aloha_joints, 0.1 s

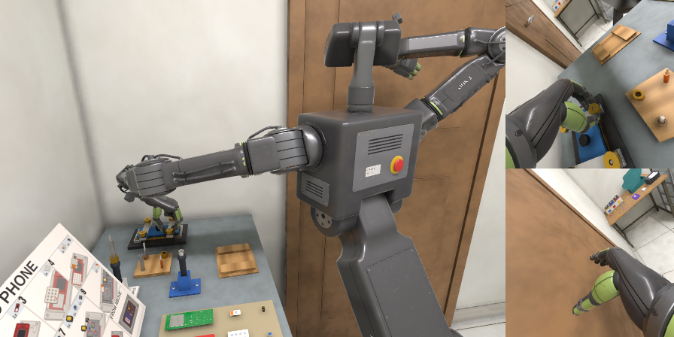R joints 34 144 30 141 -81 115 15, 218 -383 585, 82 -55 -15, -57 -80 -20, 96, tips 15 -12 123, 21 106 124, 4 106 125, -13 107 122, -28 104 102. L joints 68 63 -82 60 122 -90 -118, 425 437 58, 1 -1 -100, 33 95 -1, 16, tips 19 -31 123, 23 -65 125, 5 -59 123, -10 -42 56, -22 -41 51. Torso joints 433. Base. Camera -529 609 578, 84 -45 -32, -48 -88 -2
[1.186, 1.106, -1.440, 1.047, 2.128, -1.574, -2.057, 0.17, 0.019, -0.031, 0.123, 0.023, -0.065, 0.125, 0.005, -0.059, 0.123, -0.010, -0.042, 0.056, -0.022, -0.041, 0.051, 0.587, 2.509, 0.531, 2.457, -1.418, 2.012, 0.264, 1.00, 0.015, -0.012, 0.123, 0.021, 0.106, 0.124, 0.004, 0.106, 0.125, -0.013, 0.107, 0.122, -0.028, 0.104, 0.102, 0.433, 0.000, 0.000, 0.000]

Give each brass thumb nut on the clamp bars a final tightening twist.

[1.195, 1.084, -1.445, 1.029, 2.100, -1.616, -2.101, 0.01, 0.018, -0.053, 0.115, 0.022, -0.052, 0.120, 0.005, -0.056, 0.121, -0.010, -0.043, 0.056, -0.021, -0.041, 0.051, 0.587, 2.511, 0.533, 2.456, -1.416, 2.012, 0.264, 1.00, 0.015, -0.012, 0.123, 0.021, 0.106, 0.124, 0.004, 0.106, 0.125, -0.013, 0.107, 0.122, -0.028, 0.104, 0.102, 0.433, 0.000, 0.000, 0.000]
